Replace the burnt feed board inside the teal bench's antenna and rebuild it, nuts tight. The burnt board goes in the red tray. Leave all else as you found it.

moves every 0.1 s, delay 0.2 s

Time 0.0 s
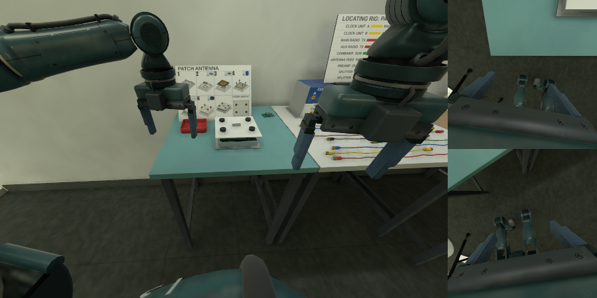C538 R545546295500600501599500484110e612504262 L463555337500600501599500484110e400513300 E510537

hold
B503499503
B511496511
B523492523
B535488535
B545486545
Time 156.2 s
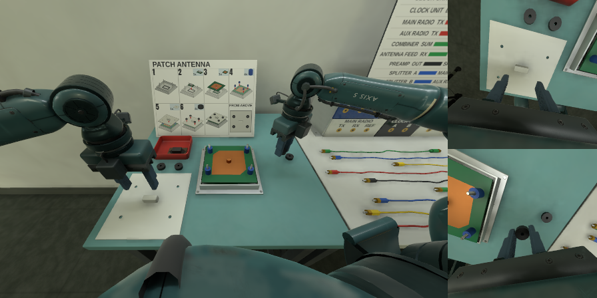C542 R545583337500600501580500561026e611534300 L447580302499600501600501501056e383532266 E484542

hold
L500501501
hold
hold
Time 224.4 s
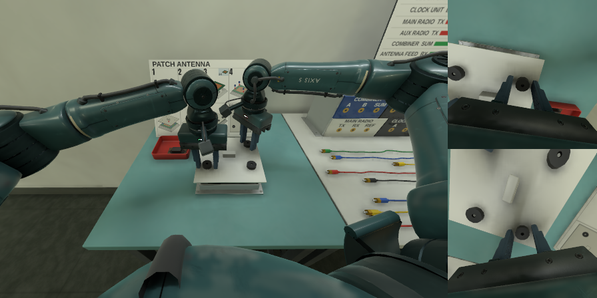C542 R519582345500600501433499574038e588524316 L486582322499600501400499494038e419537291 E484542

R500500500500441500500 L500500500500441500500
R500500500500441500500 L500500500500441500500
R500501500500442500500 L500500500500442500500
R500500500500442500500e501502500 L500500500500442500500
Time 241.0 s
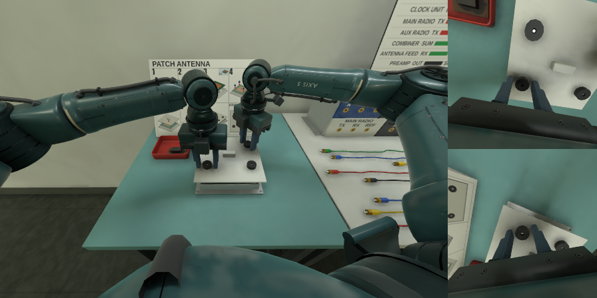C542 R519582345500600501560501420038e589529317 L486582322499600501600501497038e419533290 E484542

R500500500500513500500 L500500500500513500500
R500500500500530500500 L500500500500530500500
R500500500500547500500 L500500500500547500500
R500500500500556500500e500495499 L500500500500556500500e500502500
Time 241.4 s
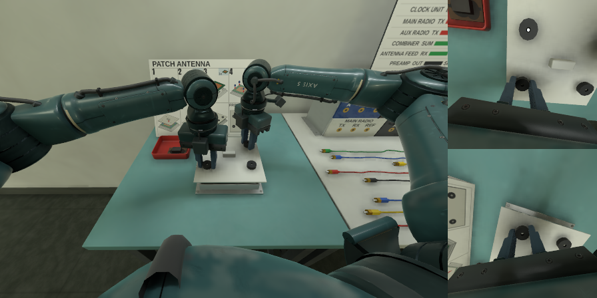C542 R519582345500600501548501412026e589529317 L486582322499600501598501483027e419533291 E484542

R500500500500558500500 L500500500500558500493
R500500500500559500500 L500500500500558500504
R500500500500559500500 L500500500500558500500e500501500
R500500500500558500500 L500500500500558500500
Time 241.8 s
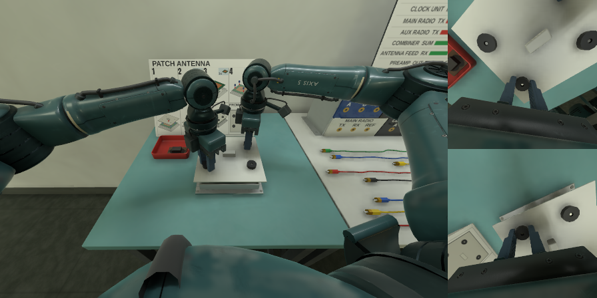C542 R519582345500600500471500404026e589528317 L486582322499600501557501418027e419534291 E484542

R500500500500558499500 L500500500500558500500
R500500500500558499500e498494500 L500500500500559500500
R500500500500558500500 L500500500500559500500
R500500500500558500500 L500500500500558500500
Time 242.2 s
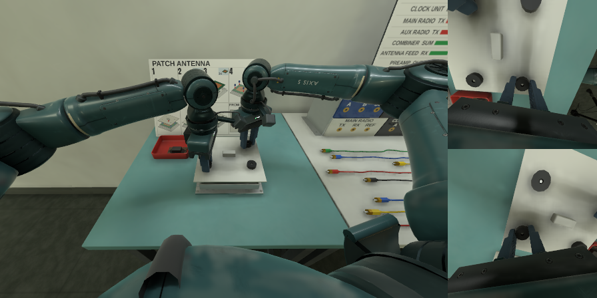C542 R519582345500600500409500458026e588527317 L486582322499600501477501403027e419535291 E484542

R500500500500558500500 L500500500500558500500e500500500
R500500500500559500500 L500500500500558500500
R500500500500559499500e499493499 L500500500500558500500
R500500500500558499500 L500500501500558500500
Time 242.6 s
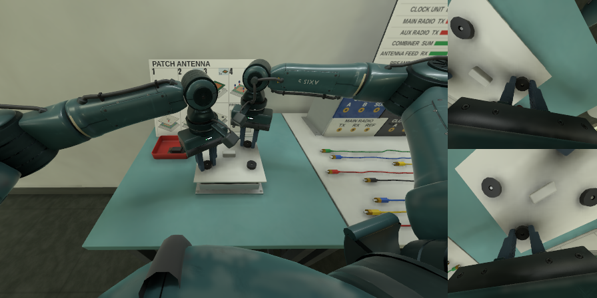C542 R519582345500600500408499539026e589526316 L486582322499600501412499453027e419536291 E484542

R500500500500558500500 L500500501500559500500
R500500500500558500500 L500500501500559500500e500500500
R500500500500555500500 L500500501500554500500
R500500500500535500500 L500500501500535500500
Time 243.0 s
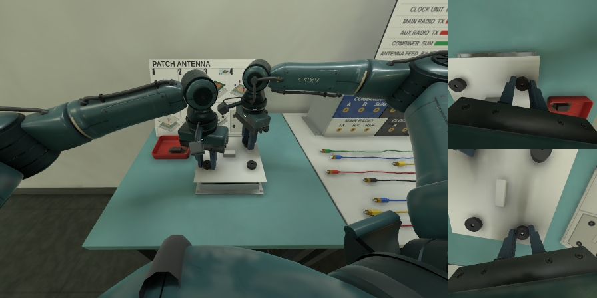C542 R519582345500600500468499595026e588524316 L486582322499600501406499535027e419537291 E484542

R500500500500514500500
hold
hold
R500500500500495500512 L501500500500495500511
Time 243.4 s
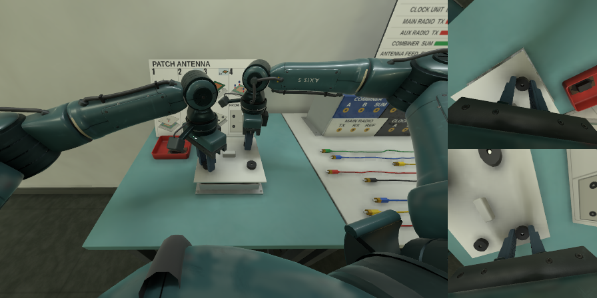C542 R519582345500600500510500600026e588523316 L486582322499600501428499570027e419537291 E484542

R500500500500487500500 L501500500500487500500
R500500500500469500500e499499500 L500500500500469500500
R500500500500452500500 L499500500500452500500
R500499500500444500500 L500500500500443500500e498496499
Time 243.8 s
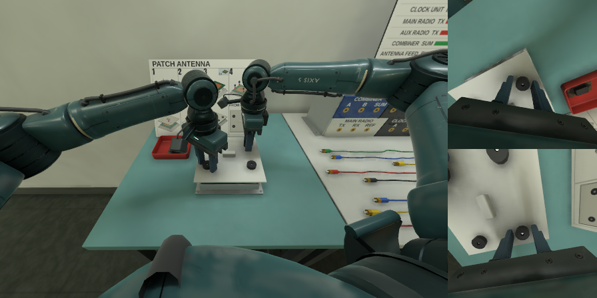C542 R519582345500600500496500600038e588523316 L486582322499600501420499560038e419537291 E484542

R501500500500442500500 L500500500500442500500
R501500500500442500500 L500500500500442500500
R500500500500442500500 L500500500500442500500
R500500500500442500500 L500500500500442500500e500498500
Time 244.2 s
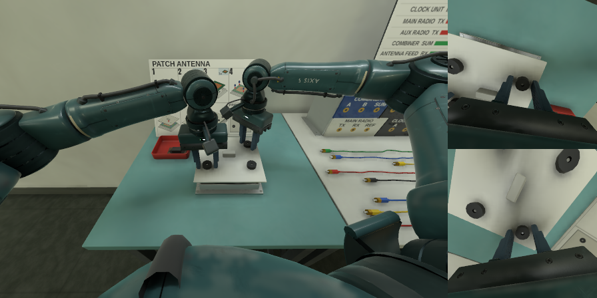C542 R519582345500600500426500567038e588524316 L486582322499600501401499484038e419536291 E484542

R500500500500442500500 L500500500500442500500
R500500500500442500500 L500500500500442500500
R500500500500442500500e500502500 L500501500499442500500e500496500
R500501500500441500500 L500500500499442500500
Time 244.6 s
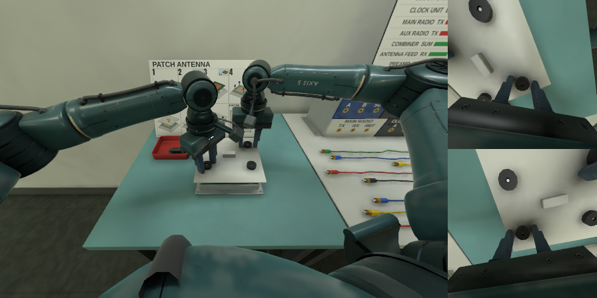C542 R519582345500600501401500490038e589527317 L486582322499600501446500416038e419536291 E484542

R500500500500441500500 L500499500500441500500
R500500500499442500500 L500500500500441500500
R500500500499442500500e500501500 L500500500500442500500
R500500500500442500500 L500500500500442500500e501495500
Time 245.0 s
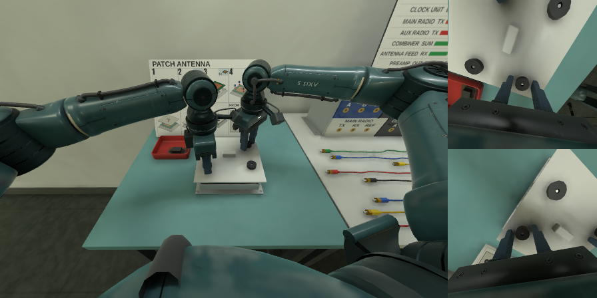C542 R519582345500600501442501419038e589528317 L486582322499600501527501404038e419535291 E484542

R500500500500442501500 L500500500500442500500
R500500500500442501500 L500500500500442500500
R500501500500446500500 L500500500500446500500
R500500500500465500500 L500500500500465500500
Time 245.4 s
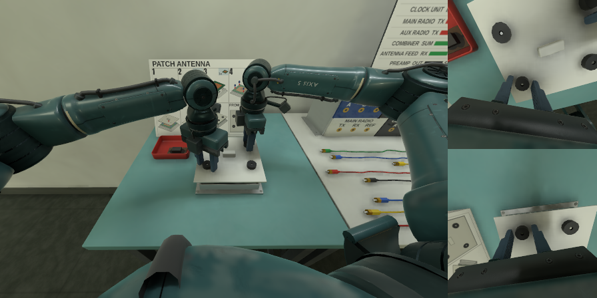C542 R519582345500600501522501402038e589528317 L486582322499600501590501456038e419534291 E484542

R500500500500486500500 L500500500500486500500
hold
hold
R500500500500505500483 L500500500500505500483e501496500
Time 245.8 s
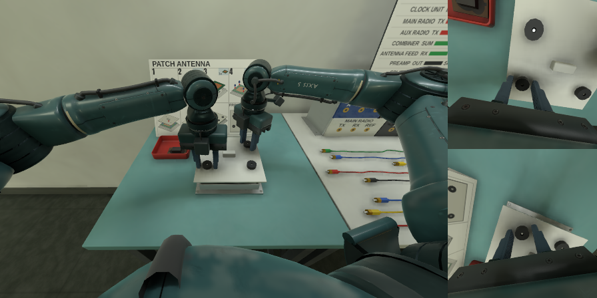C542 R519582345500600501560501420038e589530317 L486582322499600501600501497038e419534291 E484542

R500500500500513500500 L500500500500513500500
R500499500500531500500 L500500500500531500500
R500500500500548499500e498493500 L500500500500548500500
R500499500500556499500 L500500500500556500500
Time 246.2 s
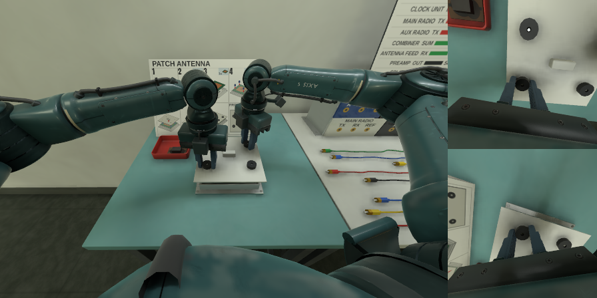C542 R519582345499600501548501412027e589530317 L486582322499600501599501483027e419533290 E484542

R500499500500558500494 L500500500500558500494
R500499500500558500500 L500500500500558500500
R500500500500558500500 L500500500500558500500e500501500
R500500500500558500500 L500500500500558500500
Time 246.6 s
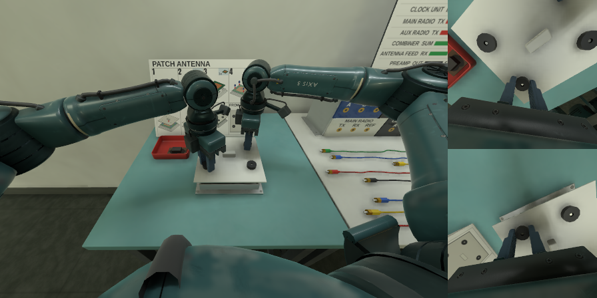C542 R519582345500600501471501404026e589528317 L486582322499600501557501418026e419535291 E484542

R500500500500559500500e500495499 L500500500500559500500
R500500500500559500500 L500500500500559500500
R500499500500558500500 L500500500500558500500
R500499500500558500500 L500500500500558500500e500500500
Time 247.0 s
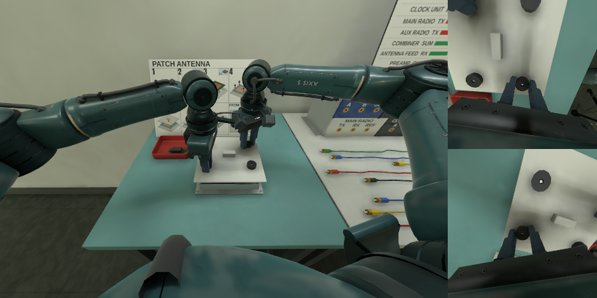C542 R519582345500600500409500458026e588527317 L486582322499600501476501403026e419536291 E484542

R500500500500558500500 L500500500500558500500
R500500500500558499500e499493499 L500500500500558500500
R500500500500558499500 L500500500500558500500
R500500500500559499500 L500500500500559500500
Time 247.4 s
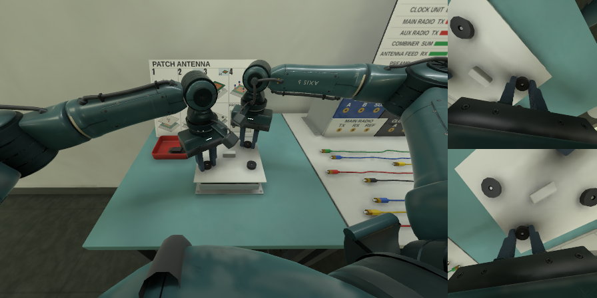C542 R519582345500600500408499539026e589526317 L486582322499600501412500453026e419536291 E484542

R500499500500559499500 L500500500500559500500e500500500
R500500500500558500500 L500500500500558500500
R500500500500554500500 L500500500500554500500
R500499500500535500500 L500500500500535500500
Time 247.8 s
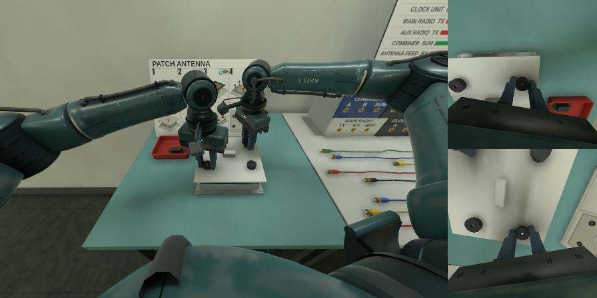C542 R519582345500600500468500595026e588524316 L486582322499600501406499534026e419537291 E484542

R500499500500514500500 L500500500500514500500
hold
hold
hold
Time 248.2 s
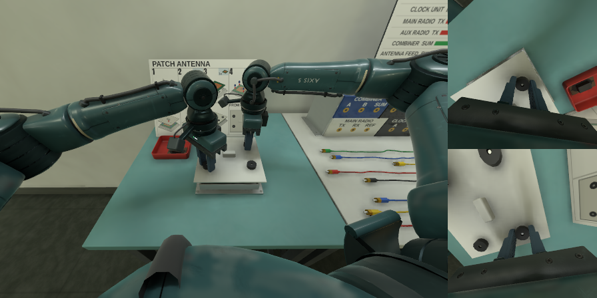C542 R519582345500600500510500600026e588523316 L486582322499600500428499569026e419538291 E484542

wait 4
R500498500500495500511 L500500500500495500512
R500498500500487500500 L500500500500487500500
R500498500500469500500e500499500 L500500500500470500500e501496499
R501501499500453500500 L500500500500453500500
R500501500500444500500 L500500501500444500500
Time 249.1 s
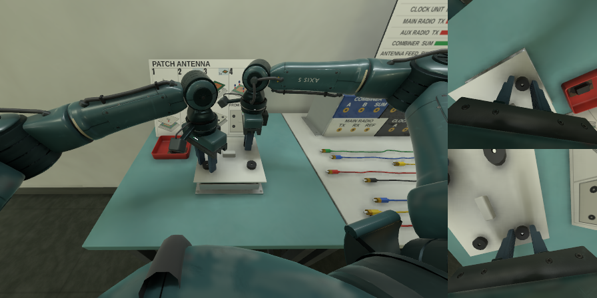C542 R518582345500600501501499600035e588523316 L486582322499600500423499563038e419538291 E484542

R500501500500442500500 L500500500500442500500
R500500500500442500500e499502501 L500500500500441500500e500497500
R500500500500442500500 L500500500500441500500
R500500500500442500500 L500500500500442500500
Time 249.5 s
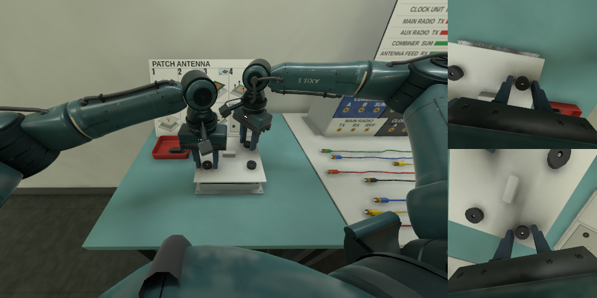C542 R518582345500600500433499574037e588525316 L486582322499600501400499494038e419537291 E484542

R500501500500442500500 L500500500500442500500
R500500500500442500500 L500500500500442500500e501495500
R500499500500441500500e500501500 L500500500500442500500
R500500500500441500500 L500500500500442500500
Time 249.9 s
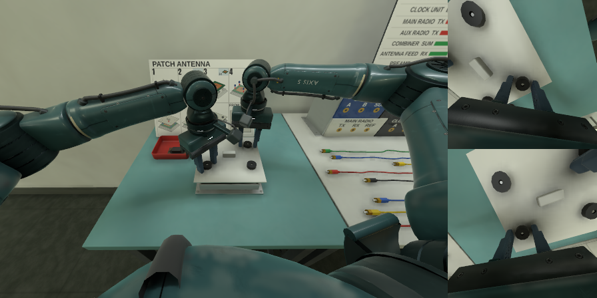C542 R519582345500600500400500500037e588526317 L486582322499600501438500422038e419537291 E484542

R500500500500442500500 L500500499499442500500
R500501500500442500500 L500501500499442500500
R500500500500442500500 L500500500500442500500
R500500500499442500500e500501500 L500500500500442500500e500496500
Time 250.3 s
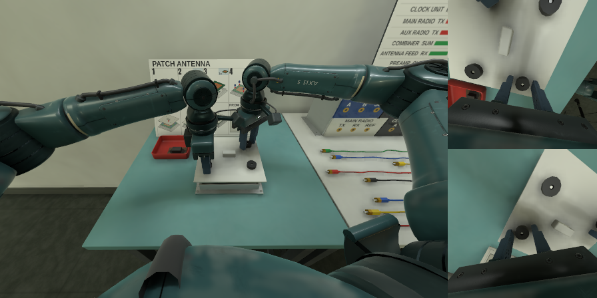C542 R519582345500600501434501425037e588527317 L486582322499600501517501401038e419535291 E484542

R500500500499442500500 L500500500500442500500
R500500500500442501500 L500500500500441500500
R500500500500446500500 L500499500500445500500
R500500500500465500500 L500499500500465500500
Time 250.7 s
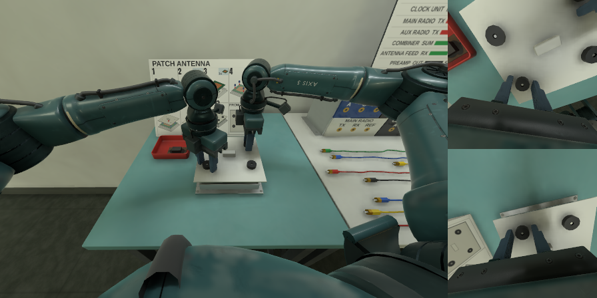C542 R519581345500600500511500401037e588528317 L486582322499600501585501447038e419534291 E484542

R500500500500486500500
R500500500 L500500500500498500500
hold
hold
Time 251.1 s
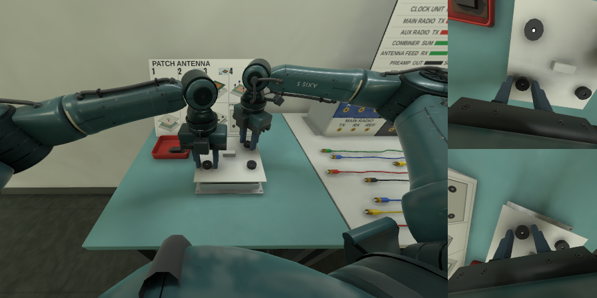C542 R519582345500600501559501420037e589530317 L486582322499600501600501496038e419534291 E484542

hold
hold
hold
R500501500
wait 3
R500500500500505500481 L500500500500505500480
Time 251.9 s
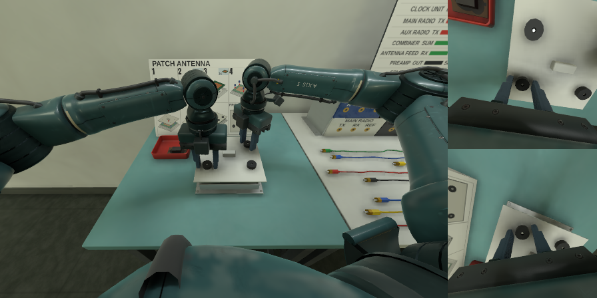C542 R518582345500600501559501419037e589530317 L486582322499600501600501496038e419534291 E484542

R500500500500512500500 L500500500500513500500e500498500
R500500500500529500500 L500500500500529500500
R500500500500546500500e500494499 L500500500500545500500
R500500500500555500500 L500500500500554500500
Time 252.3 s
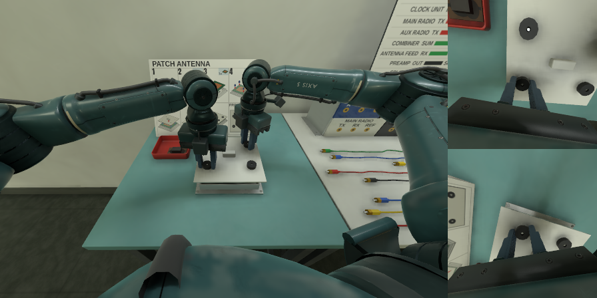C542 R518582345500600501549501413027e589530317 L486582322499600501599501483026e419534291 E484542

R500500500500556500500 L500500500500556500500e500501500
R501500500500556500500 L500500500500557500500
R500500500500556500500 L500500500500556500500
R500500500500557500500 L500500500500556500500
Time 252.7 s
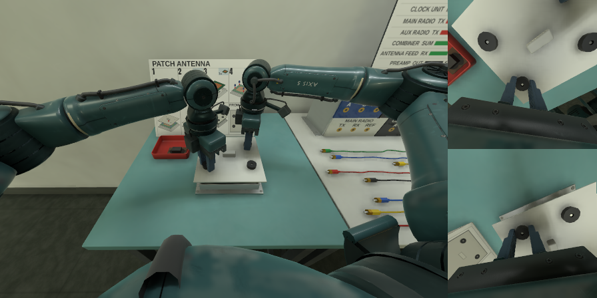C542 R518582345500600501474500404027e589528317 L486582322499600501559501419025e419535291 E484542

R500500500500556500500e499495499 L500500500500556500500e499500501
R500500499500556500500 L500500500500556500500
R500500499500556499500 L500500500500556500500
R500500499500556499500 L500500500500557500500
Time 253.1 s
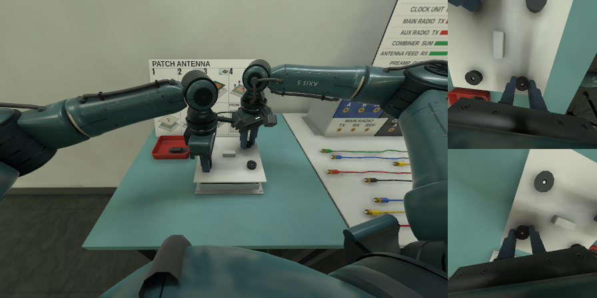C542 R519582345500600501412500453027e589527317 L486582322499600501482500402025e419536291 E484542

R500500499500556500500 L500500500500557500500e500501500
R500500499500556500500e499494499 L500500500500556500500
R500500499500555499500 L500500500500554500500
R500500499500549500500 L500500500500548500500
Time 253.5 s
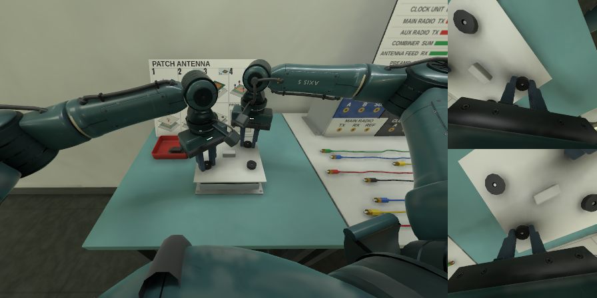C542 R519582345500600501405499531027e589526316 L486582322499600501416499445025e419536291 E484542

R500500499500541500500 L500500500500540500500
R500500500500530500500 L500500500500530500500
R500500500499519499500 L500500500500521500500
R500500500499509500500 L500500500500512500504
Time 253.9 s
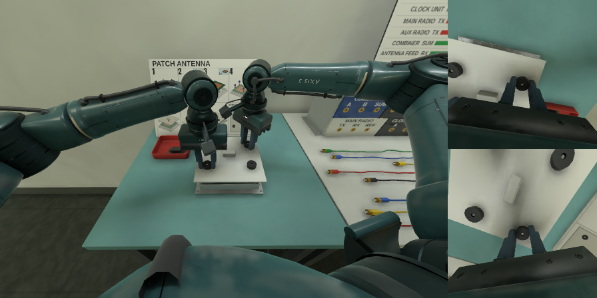C542 R519582345500600501443499582026e589524316 L486582322499600501400499505025e419537291 E484542

R500500500500503500500
hold
hold
hold
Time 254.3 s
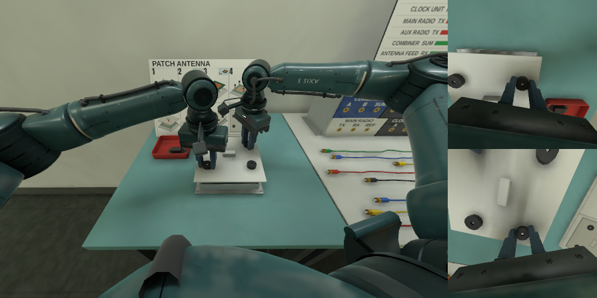C542 R518582345500600500453500588025e588524316 L486582322499600501402499517025e419537291 E484542

hold
R501500500500519500500 L500500500500501500535
R501500500500537500500e500495499
R501500500500537500500
R500500500500527500504 L500498500
R500500500500515500500 L500490500500499500500
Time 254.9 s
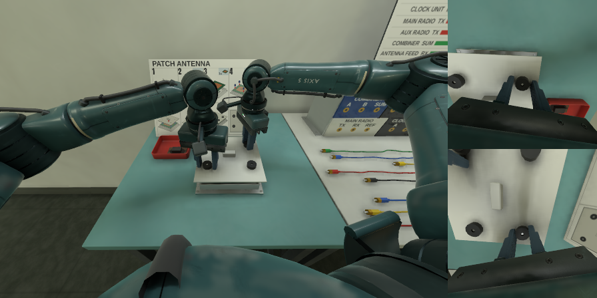C542 R519582345500600500476499597025e588524316 L486582322499600501402499518039e419538291 E484542

L498480499500496500500e500485499
L492471496500488500500
L483468493500479500500
L470477487500473500500e471482486
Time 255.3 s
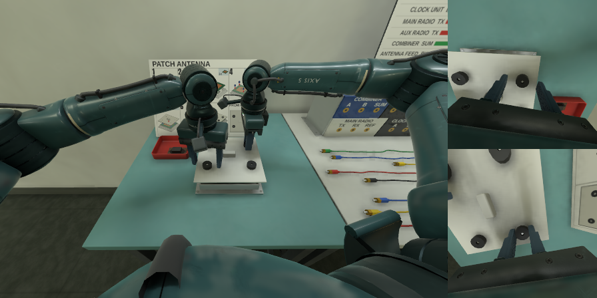C542 R519582345500600501499499600026e588523316 L485578322499600501401499516060e419535291 E484542

L458489481500471500500e458482478
L452496478500470500500e455488474
L453499478499471500500
L459500481499474500500
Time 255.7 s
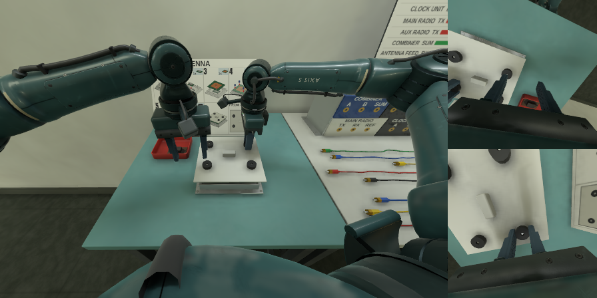C542 R519582345500600501499499600026e588523316 L474568316499600501402499481060e408527285 E484542

L465500484499478500500
L474500488499483500500
L482500491500488501500
L491500495500494501500
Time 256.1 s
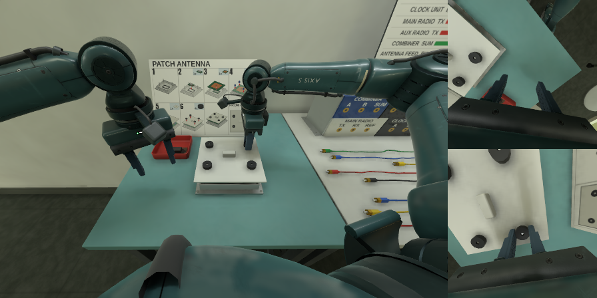C542 R519582345500600501499499600026e588523316 L457568308499600501416500446060e392527274 E484542

hold
hold
L500501501
R500500500500501500534
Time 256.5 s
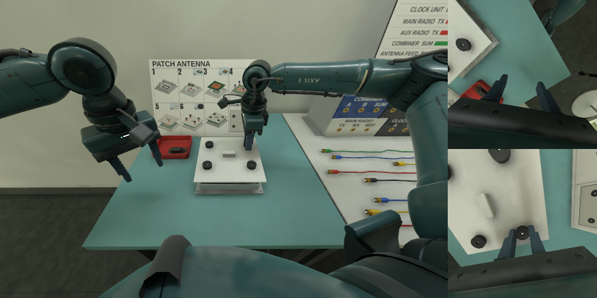C542 R519582345500600501499499600026e588523316 L452568305499600501423500436060e388527270 E484542

hold
hold
hold
hold
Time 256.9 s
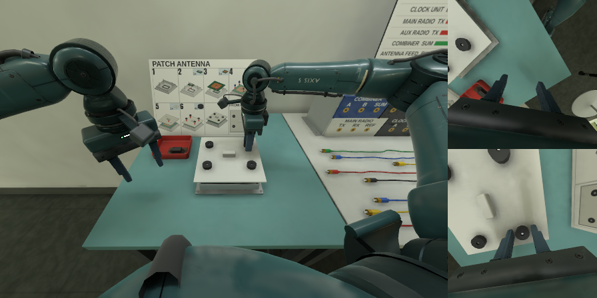C542 R519582345500600501500499600040e588523316 L452568306499600501423499437060e388527270 E484542

hold
R500499500
hold
R500498500
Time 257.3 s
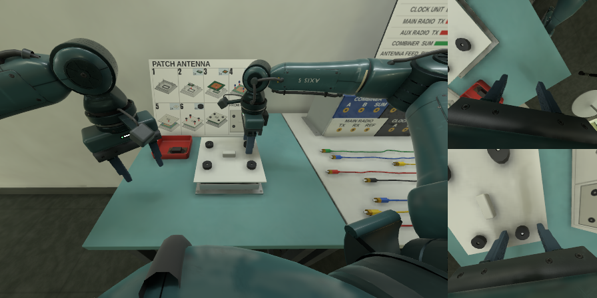C542 R519582345500600501500499600060e588523316 L452568306499600501423499437060e388527270 E484542

R500490500500499500500
R501479499500497500500
R507470492500490500500
R514469484500483500500
